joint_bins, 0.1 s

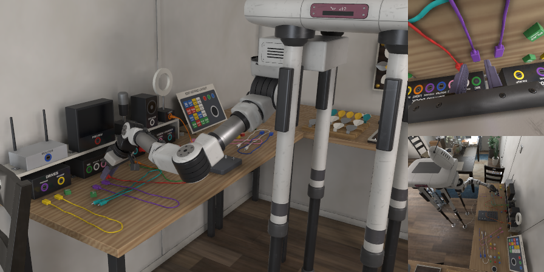R joints -82 65 96 107 -44 -63 -37, 785 199 40, 57 6 -82, -11 99 -1, 33. Torso joints 663. Base. Camera -345 1243 665, 53 -79 -30, -83 -56 1

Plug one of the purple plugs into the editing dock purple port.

129 128 131 126 129 131 126 76 128 128 128 128
